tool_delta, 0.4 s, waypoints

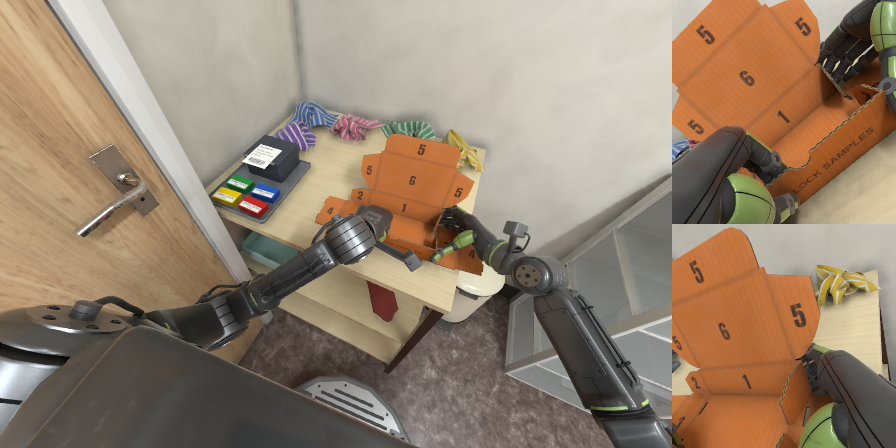R 233 498 379, -80 50 32, 37 0 93, 96, tips 12 -36 107, 21 124 112, 4 108 124, -12 105 121, -28 104 102. L 100 507 361, 9 98 20, -46 22 -86, 0, tips 15 -41 124, 24 -53 126, 6 -52 124, -10 -43 56, -22 -41 51. Base. Camera 1335, 0 78 63, 100 0 0

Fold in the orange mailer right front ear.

R500496499499500500500t503508506i500497502m500498499r500507498l500506496 L502503506499500501500t503466481i494523488m499514492r500500500l500500500 B500500500
